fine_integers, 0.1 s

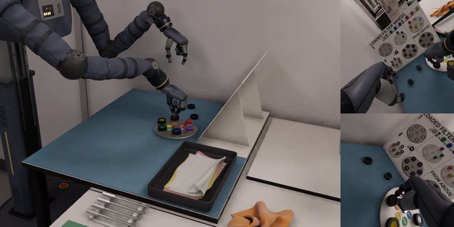R 545 164 46, 0 1 -100, 87 49 0, 0, tips 13 42 124, 19 50 125, 7 44 67, -10 41 60, -21 40 54. L 476 327 208, 0 0 -100, -100 -1 0, 27, tips 15 -18 125, 15 -76 126, 6 -43 74, -10 -40 66, -22 -39 59. Base. Camera 1059 -1116 670, -35 84 -41, 92 40 2
54470,16435,4581,-15916,-27037,-87,0,1251,4213,12391,1887,5004,12491,674,4391,6738,-969,4083,5971,-2109,4039,5426,47610,32686,20843,22357,-22062,-7,2675,1488,-1788,12450,1484,-7594,12560,590,-4331,7387,-992,-4044,6600,-2153,-3867,5949,0,0,0

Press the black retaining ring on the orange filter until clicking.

54309,16456,4533,-15910,-27059,-128,0,1550,5315,12012,1909,4097,12118,674,4389,6503,-985,4189,5738,-2090,4107,5283,47489,32655,20926,22367,-22073,-3,2664,1498,-1823,12445,1465,-7570,12559,586,-4346,7415,-1003,-4046,6513,-2124,-3853,5952,0,0,0
